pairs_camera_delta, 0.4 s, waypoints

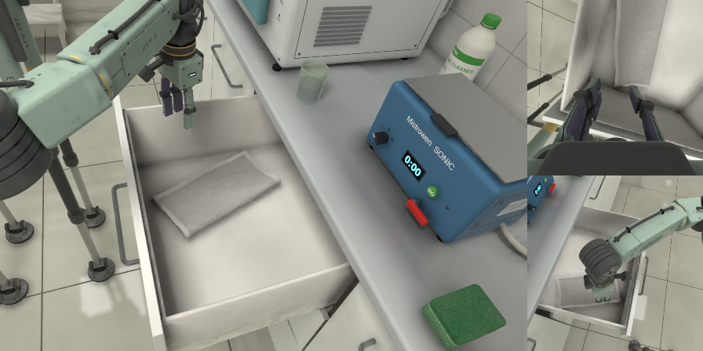R -177 -133 766, -14 65 75, 67 62 -41, 46. Camera 1380, 14 -65 -75

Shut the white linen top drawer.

position x=+0 y=+41 z=-40 rotation rx=+3.9 ry=+10.6 rz=+0.1 grip=-20
